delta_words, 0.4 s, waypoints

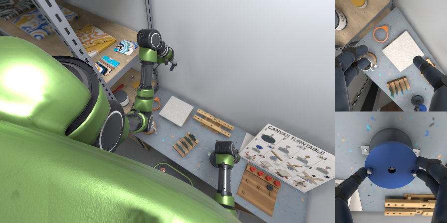R 343 886 133, 1 100 9, -93 -2 38, 77, tips 0 -47 145, 12 46 146, -12 49 147. L -24 568 556, -9 98 19, 97 4 22, 74, tips 0 46 145, 12 -45 147, -12 -45 147. Base. Camera 979, 0 89 46, 100 0 0

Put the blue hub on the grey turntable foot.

R left 1 down 26 tipaway 0 close 15t500512499i500489499m500491500 L right 0 open 1t500500500i500500500m500500500 B500500500
